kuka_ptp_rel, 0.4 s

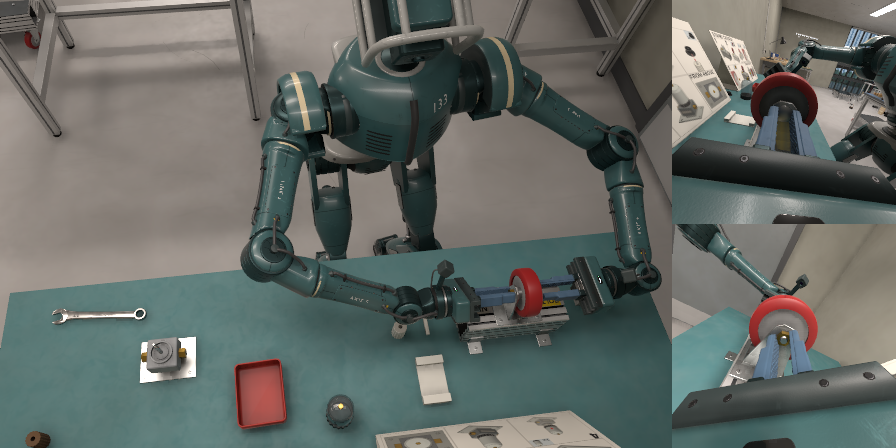R joints 87 25 -111 92 54 26 166, 487 111 165, 14 99 1, 73 -11 68, 16. L joints 61 52 -70 70 -12 81 -100, 497 193 166, -12 -99 3, -99 12 -2, 17. Torso joints 330. Base. Camera 778 -345 1204, -45 14 -88, 25 97 2

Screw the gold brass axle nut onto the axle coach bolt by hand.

R: PTP_REL {A1 0.26, A2 0.32, A3 -0.58, A4 0.05, A5 -0.05, A6 -0.27, A7 0.84}
R: GRIP(13.5)
L: PTP_REL {A1 0.03, A2 -0.09, A3 -0.02, A4 -0.10, A5 -0.03, A6 0.00, A7 0.03}
